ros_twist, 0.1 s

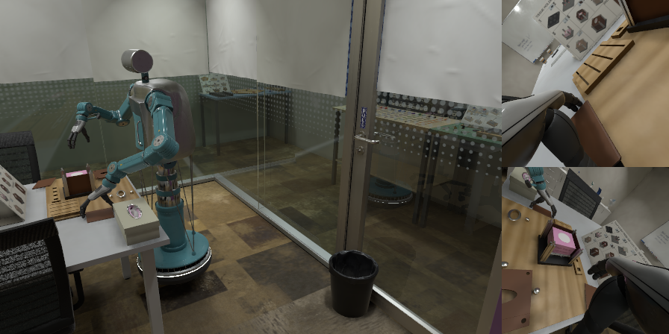R 420 -248 952, 0 0 -100, 71 71 0, 96, tips 15 -20 119, 21 113 120, 4 113 121. L 422 330 759, 2 5 -100, -100 3 -1, 96, tips 16 21 117, 22 -116 118, 4 -116 120. Base. Camera 530 2005 1517, -45 -82 -34, -87 49 -2

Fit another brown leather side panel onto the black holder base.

right_twist: {linear: {x: 0.000, y: 0.000, z: 0.000}, angular: {x: 0.00, y: 0.00, z: 0.00}}
right_gripper: {position: 0.096}
right_thumb: {thumb_x: 0.000, thumb_y: 0.000, thumb_z: 0.000}
right_index: {index_x: 0.000, index_y: 0.000, index_z: 0.000}
right_middle: {middle_x: 0.000, middle_y: 0.000, middle_z: 0.000}
left_twist: {linear: {x: 0.000, y: 0.000, z: 0.000}, angular: {x: 0.00, y: 0.00, z: 0.00}}
left_gripper: {position: 0.096}
left_thumb: {thumb_x: -0.016, thumb_y: 0.001, thumb_z: -0.006}
left_index: {index_x: 0.000, index_y: 0.000, index_z: 0.000}
left_middle: {middle_x: 0.000, middle_y: 0.000, middle_z: 0.000}
cmd_vel: {linear: {x: 0.000, y: 0.000}, angular: {z: 0.00}}
